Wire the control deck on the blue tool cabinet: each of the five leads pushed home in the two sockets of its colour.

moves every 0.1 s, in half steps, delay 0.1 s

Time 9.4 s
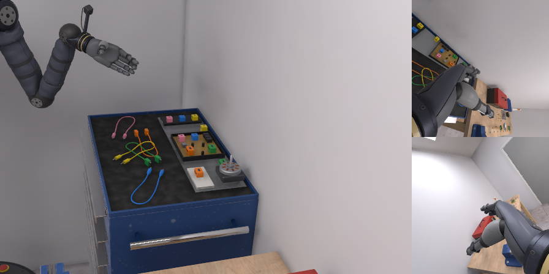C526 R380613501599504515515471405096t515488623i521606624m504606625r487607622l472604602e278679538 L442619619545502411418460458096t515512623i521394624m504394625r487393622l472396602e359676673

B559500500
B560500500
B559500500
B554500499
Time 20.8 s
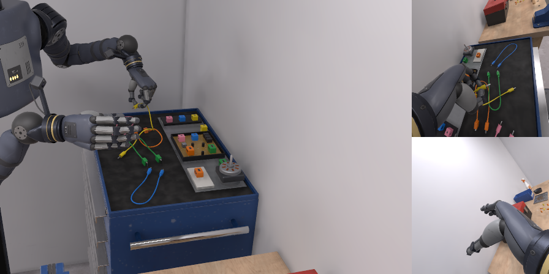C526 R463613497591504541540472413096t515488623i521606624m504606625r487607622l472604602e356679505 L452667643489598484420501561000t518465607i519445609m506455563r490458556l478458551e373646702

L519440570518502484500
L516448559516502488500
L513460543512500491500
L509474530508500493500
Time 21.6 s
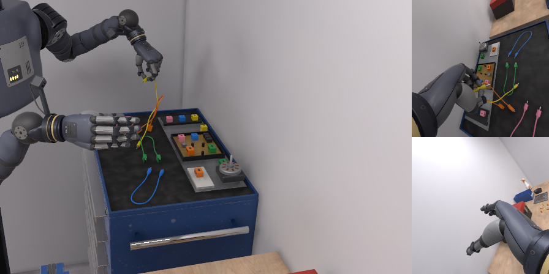C526 R463613497591504541540472413096t515488623i521606624m504606625r487607622l472604602e356679505 L457651661502600499421502562000t518465607i519445609m506455563r490458556l478458551e375641705

L500500500
hold
hold
hold
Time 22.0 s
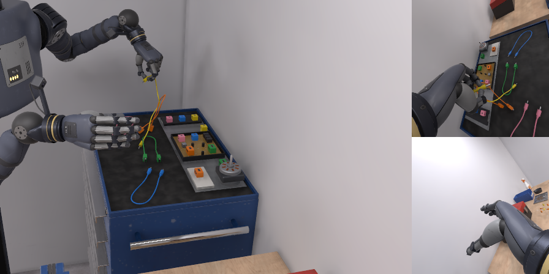C526 R463613497591504541540472413096t515488623i521606624m504606625r487607622l472604602e356679505 L458651661502600499421502562000t518465607i519445609m506455563r490458556l478458551e375641705

hold
hold
hold
hold
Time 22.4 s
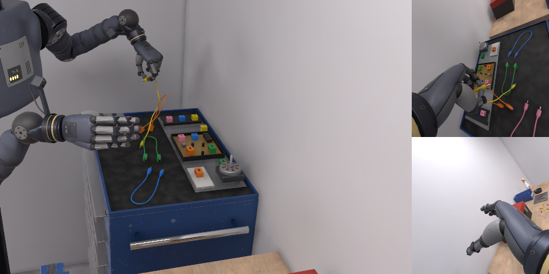C526 R463613497591504541540472413096t515488623i521606624m504606625r487607622l472604602e356679505 L458651661502600499421502562000t518465607i519445609m506455563r490458556l478458551e375641705

hold
hold
hold
hold
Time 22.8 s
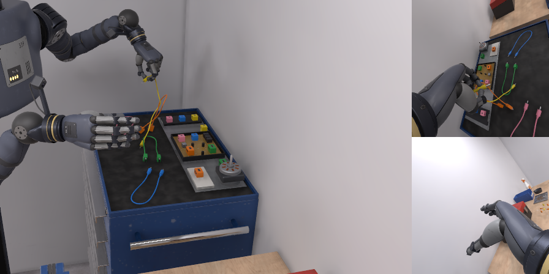C526 R463613497591504541540472413096t515488623i521606624m504606625r487607622l472604602e356679505 L458651661502600499421502562000t518465607i519445609m506455563r490458556l478458551e375641705

hold
hold
hold
hold
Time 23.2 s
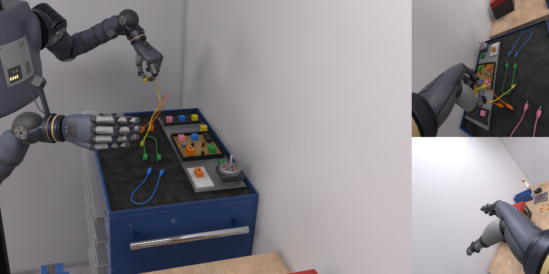C526 R463613497591504541540472413096t515488623i521606624m504606625r487607622l472604602e356679505 L458651661502600499421502562000t518465607i519445609m506455563r490458556l478458551e375641705

hold
hold
hold
hold
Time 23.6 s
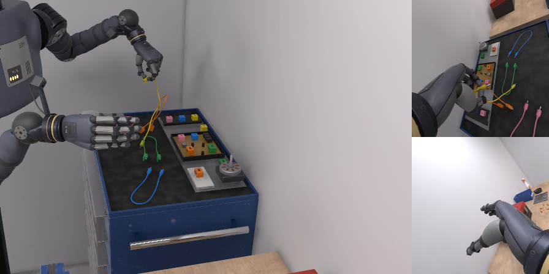C526 R463613497591504541540472413096t515488623i521606624m504606625r487607622l472604602e356679505 L458651661502600499421502562000t518465607i519445609m506455563r490458556l478458551e375641705

hold
hold
hold
hold
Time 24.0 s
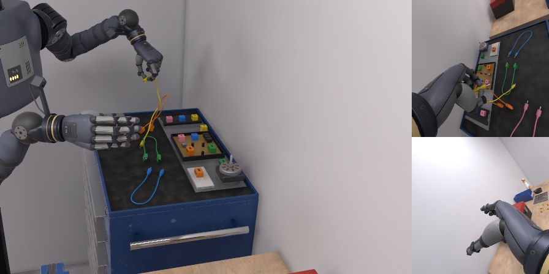C526 R463613497591504541540472413096t515488623i521606624m504606625r487607622l472604602e356679505 L458651661502600499421502562000t518465607i519445609m506455563r490458556l478458551e375641705

hold
hold
hold
hold
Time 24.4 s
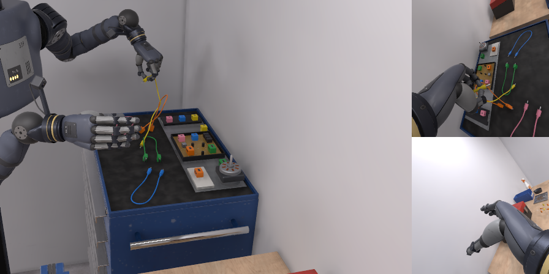C526 R463613497591504541540472413096t515488623i521606624m504606625r487607622l472604602e356679505 L458651661502600499421502562000t518465607i519445609m506455563r490458556l478458551e375641705

hold
hold
hold
L500496500
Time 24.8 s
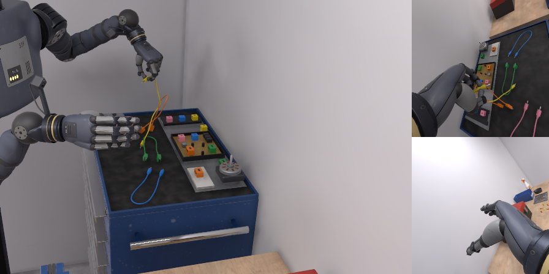C526 R463613497591504541540472413096t515488623i521606624m504606625r487607622l472604602e356679505 L458651661502600499421502562000t518465607i519445609m506455563r490458556l478458551e375641705

L499480497
L499462493
L498450487
L493446483
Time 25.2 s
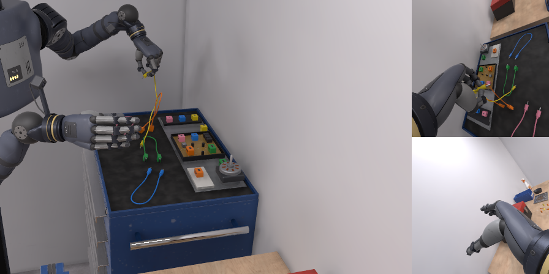C526 R463613497591504541540472413096t515488623i521606624m504606625r487607622l472604602e356679505 L457646660502600499421502562000t518465607i519445609m506455563r490458556l478458551e377639706

L490446481
L487448477
L487448475
L486450472
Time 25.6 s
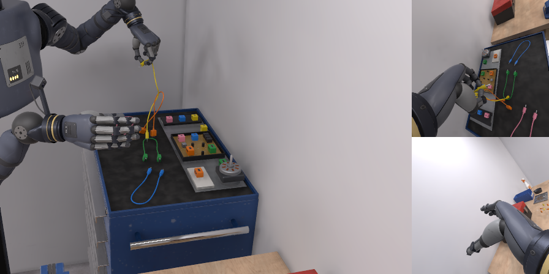C526 R463613497591504541540472413096t515488623i521606624m504606625r487607622l472604602e356679505 L455634656502600499421502562000t518465607i519445609m506455563r490458556l478458551e384634709

L484450471
L483452473
L486460476
L487470482
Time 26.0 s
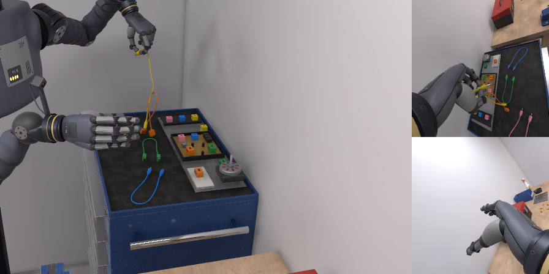C526 R463613497591504541540472413096t515488623i521606624m504606625r487607622l472604602e356679505 L452623650502600499421502562000t518465607i519445609m506455563r490458556l478458551e391626711

L492480489
L497490494
L499496497
hold
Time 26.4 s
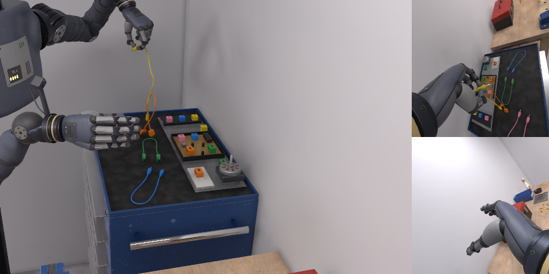C526 R463613497591504541540472413096t515488623i521606624m504606625r487607622l472604602e356679505 L450619647502600499421502562000t518465607i519445609m506455563r490458556l478458551e394622712

L500498500
hold
hold
hold
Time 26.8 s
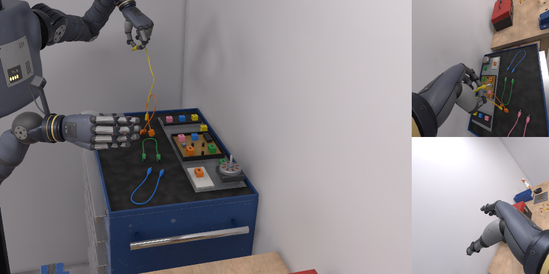C526 R463613497591504541540472413096t515488623i521606624m504606625r487607622l472604602e356679505 L450619647502600499421502562000t518465607i519445609m506455563r490458556l478458551e394622712

hold
Lt503477485i506522481r499499500
hold
hold
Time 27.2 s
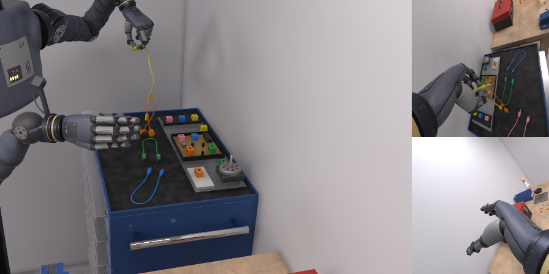C526 R463613497591504541540472413096t515488623i521606624m504606625r487607622l472604602e356679505 L450619647502600499421502562000t518465607i518445609m506455563r490457556l478458551e394622712

hold
hold
hold
hold
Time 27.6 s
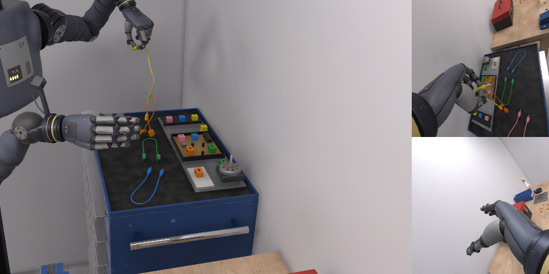C526 R463613497591504541540472413096t515488623i521606624m504606625r487607622l472604602e356679505 L450619647502600499421502562000t518465607i518445609m506455563r490457556l478458551e394622712

L483498493496500503500
L466494486492500507500
L461488484490498510500
L459484483490498510500
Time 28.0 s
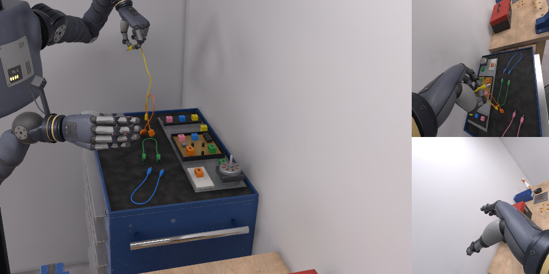C526 R463613497591504541540472413096t515488623i521606624m504606625r487607622l472604602e356679505 L446618645499600495421502562000t518465607i518445609m506455563r490457556l478458551e394623712

L461480484488500509500e497496501
L463476484487500511500
L465472485487500511500
L469470486488500509500
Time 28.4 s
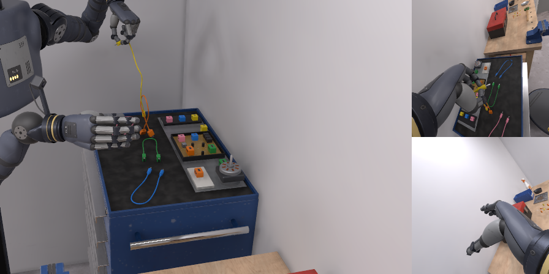C526 R463613497591504541540472413096t515488623i521606624m504606625r487607622l472604602e356679505 L437613641491599486421502561000t518465607i518445609m506455563r490457556l478458551e394623712

L474472488491500509500
L482476490492498507500
L488484493494498506500
L493490496
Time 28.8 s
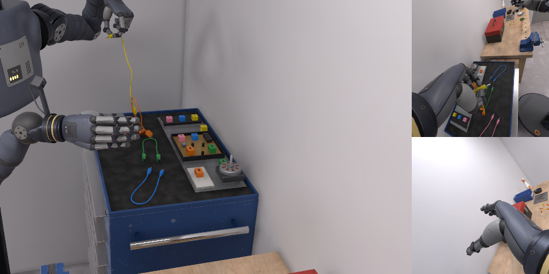C526 R463613497591504541540472413096t515488623i521606624m504606625r487607622l472604602e356679505 L432608638486597479420502560000t518465607i518445609m506455563r490457556l478458551e396621712

L496494498499502502500
hold
hold
hold
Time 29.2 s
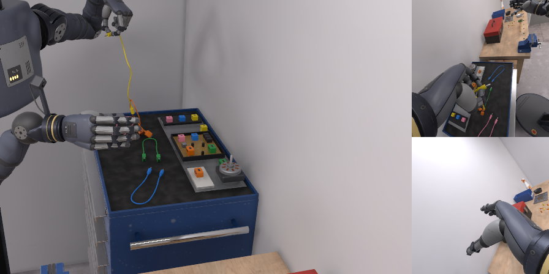C526 R463613497591504541540472413096t515488623i521606624m504606625r487607622l472604602e356679505 L431607638485596479420501561000t518465607i518445609m506455563r490457556l478458551e397620712

hold
hold
hold
hold
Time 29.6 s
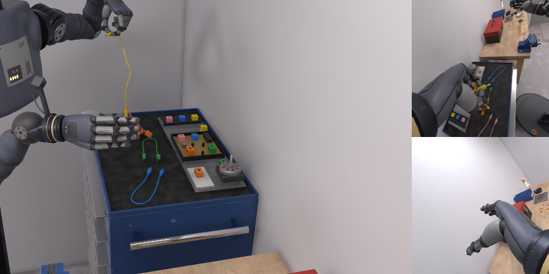C526 R463613497591504541540472413096t515488623i521606624m504606625r487607622l472604602e356679505 L431607638485596478420501561000t518465607i518445609m506455563r490457556l478458551e396620712

hold
hold
hold
hold
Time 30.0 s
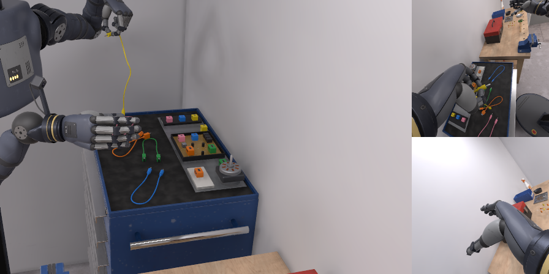C526 R463613497591504541540472413096t515488623i521606624m504606625r487607622l472604602e356679505 L431607638485596478420501561000t518465607i518445609m506455563r490457556l478458551e396620712

hold
hold
hold
hold
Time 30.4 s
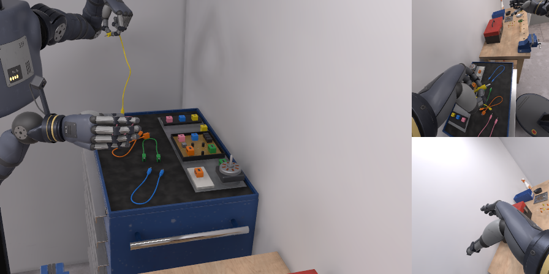C526 R463613497591504541540472413096t515488623i521606624m504606625r487607622l472604602e356679505 L431607638485596478420501561000t518465607i518445609m506455563r490457556l478458551e396620712

hold
hold
hold
hold
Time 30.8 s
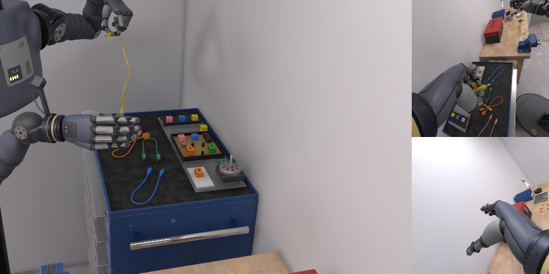C526 R463613497591504541540472413096t515488623i521606624m504606625r487607622l472604602e356679505 L431607638485596478420501561000t518465607i518445609m506455563r490457556l478458551e396620712

hold
hold
hold
hold
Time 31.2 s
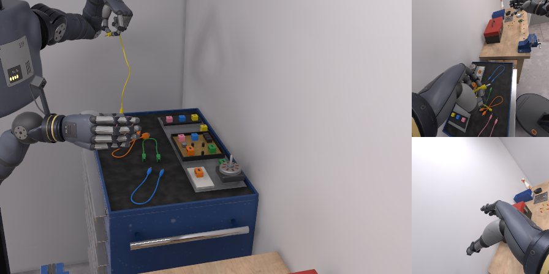C526 R463613497591504541540472413096t515488623i521606624m504606625r487607622l472604602e356679505 L431607638485596478420501561000t518465607i518445609m506455563r490457556l478458551e396620712

hold
hold
hold
L509504516
L518510535
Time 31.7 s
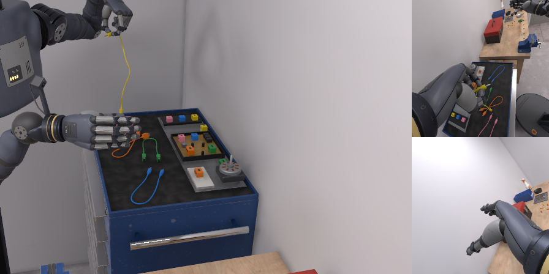C526 R463613497591504541540472413096t515488623i521606624m504606625r487607622l472604602e356679505 L431607638485596478420501561000t518465607i518445609m506455563r490457556l478458551e396620712

L526522548
L533532557
L537542558500500500500
L538550557
